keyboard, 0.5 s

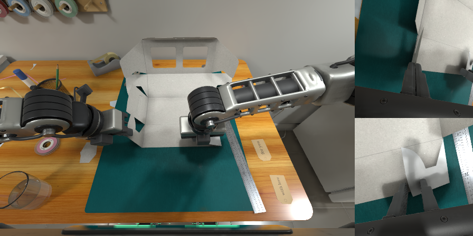R 71 426 229, 8 98 20, 100 -9 2, 24. L -145 384 223, 33 89 32, 93 -36 2, 0. Base. Head 0 54. Camera 1214, 0 81 58, 100 0 0

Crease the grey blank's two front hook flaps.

R> d39 r32 w1 j9
